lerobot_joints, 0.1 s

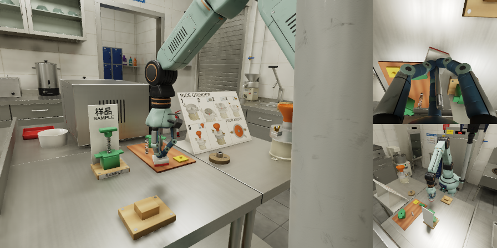R joints -20 21 102 -4 50 -51, 437 166 102, -3 -1 -100, 29 96 -1, 2, tips 0 -7 146, 10 4 146, -9 3 146. Torso joints 254. Base. Camera -150 365 356, 87 -42 -24, -43 -90 4
{"j1.pos": -20.3, "j2.pos": 21.5, "j3.pos": 101.6, "j4.pos": -3.9, "j5.pos": 50.1, "j6.pos": -50.6, "grip.pos": 1, "thumb_x.pos": 0.0, "thumb_y.pos": -6.6, "thumb_z.pos": 145.8, "index_x.pos": 10.2, "index_y.pos": 4.4, "index_z.pos": 146.4, "middle_x.pos": -8.6, "middle_y.pos": 3.4, "middle_z.pos": 146.0, "t1.pos": 254.1, "forward.pos": 0.0, "left.pos": 0.0, "turn_left.pos": 0.0}

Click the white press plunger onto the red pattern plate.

{"j1.pos": -25.5, "j2.pos": 17.5, "j3.pos": 108.5, "j4.pos": -4.2, "j5.pos": 47.8, "j6.pos": -49.6, "grip.pos": 0, "thumb_x.pos": 0.0, "thumb_y.pos": 0.7, "thumb_z.pos": 141.9, "index_x.pos": -3.4, "index_y.pos": -1.8, "index_z.pos": 139.1, "middle_x.pos": 4.0, "middle_y.pos": -2.6, "middle_z.pos": 138.9, "t1.pos": 254.1, "forward.pos": 0.0, "left.pos": -0.1, "turn_left.pos": 0.0}
